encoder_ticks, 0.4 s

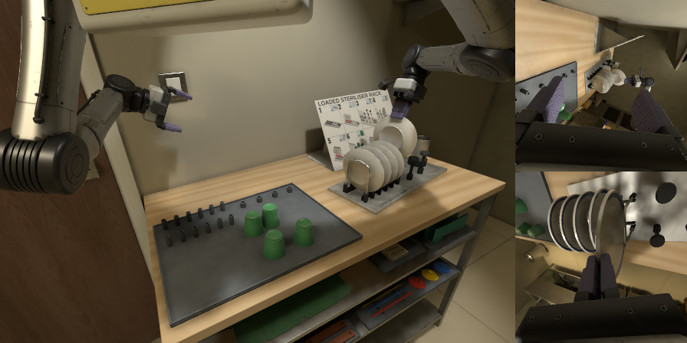R joints 35 46 -37 74 73 -100 145, 486 -407 252, -30 25 -92, 69 -62 -39, 5. L joints -33 0 25 136 69 -72 21, 276 248 309, 65 -61 -45, 24 -39 89, 94. Torso joints 623. Base. Camera -400 -182 474, 86 25 -45, 25 -97 -6
2441,2573,1627,2892,2876,906,3693,5,1671,2047,2336,3596,2833,1225,2284,94,623,0,0,2048

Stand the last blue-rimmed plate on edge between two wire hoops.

2419,2540,1612,2831,2840,961,3655,0,1671,2047,2336,3596,2833,1225,2284,94,623,0,0,2048
